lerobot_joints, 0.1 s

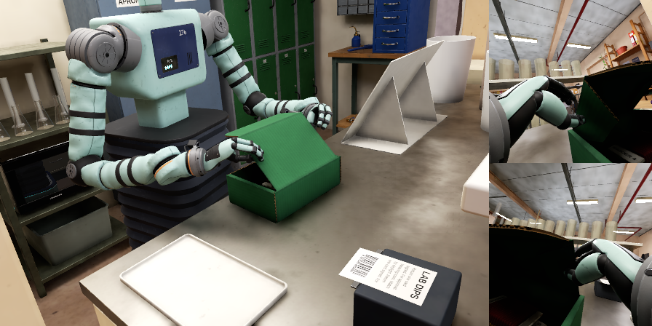R joints -9 18 -1 115 90 -22 -25, 447 -208 132, 65 63 -42, 65 -18 73, 0, tips 11 37 101, 21 49 105, 2 49 104. L joints 20 14 -21 89 115 -32 -43, 502 2 133, 25 -88 -40, -64 16 -75, 32, tips 13 -15 104, 18 -60 105, 4 -59 105. Torso joints 371. Base. Camera 861 -873 456, -52 76 -39, 85 52 -9
{"right_j1.pos": -8.6, "right_j2.pos": 18.0, "right_j3.pos": -0.9, "right_j4.pos": 115.3, "right_j5.pos": 89.8, "right_j6.pos": -22.0, "right_j7.pos": -24.9, "right_grip.pos": 0, "right_thumb_x.pos": 10.8, "right_thumb_y.pos": 37.1, "right_thumb_z.pos": 101.3, "right_index_x.pos": 20.7, "right_index_y.pos": 48.8, "right_index_z.pos": 105.1, "right_middle_x.pos": 2.3, "right_middle_y.pos": 49.3, "right_middle_z.pos": 104.4, "left_j1.pos": 19.8, "left_j2.pos": 14.1, "left_j3.pos": -21.0, "left_j4.pos": 88.9, "left_j5.pos": 114.9, "left_j6.pos": -31.9, "left_j7.pos": -42.5, "left_grip.pos": 40, "left_thumb_x.pos": 12.7, "left_thumb_y.pos": -15.1, "left_thumb_z.pos": 104.5, "left_index_x.pos": 17.6, "left_index_y.pos": -60.1, "left_index_z.pos": 105.4, "left_middle_x.pos": 4.2, "left_middle_y.pos": -59.5, "left_middle_z.pos": 105.3, "t1.pos": 371.5, "forward.pos": 0.0, "left.pos": 0.0, "turn_left.pos": 0.0}

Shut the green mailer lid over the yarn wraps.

{"right_j1.pos": -8.5, "right_j2.pos": 18.0, "right_j3.pos": -0.9, "right_j4.pos": 115.0, "right_j5.pos": 90.0, "right_j6.pos": -22.1, "right_j7.pos": -25.2, "right_grip.pos": 0, "right_thumb_x.pos": 13.7, "right_thumb_y.pos": 56.5, "right_thumb_z.pos": 91.0, "right_index_x.pos": 16.6, "right_index_y.pos": 31.7, "right_index_z.pos": 96.8, "right_middle_x.pos": 3.9, "right_middle_y.pos": 40.3, "right_middle_z.pos": 99.8, "left_j1.pos": 21.6, "left_j2.pos": 18.8, "left_j3.pos": -21.2, "left_j4.pos": 89.3, "left_j5.pos": 116.7, "left_j6.pos": -33.0, "left_j7.pos": -38.9, "left_grip.pos": 41, "left_thumb_x.pos": 13.2, "left_thumb_y.pos": -16.6, "left_thumb_z.pos": 104.1, "left_index_x.pos": 17.6, "left_index_y.pos": -62.6, "left_index_z.pos": 105.4, "left_middle_x.pos": 3.1, "left_middle_y.pos": -63.0, "left_middle_z.pos": 105.3, "t1.pos": 371.6, "forward.pos": 0.0, "left.pos": 0.1, "turn_left.pos": 0.0}
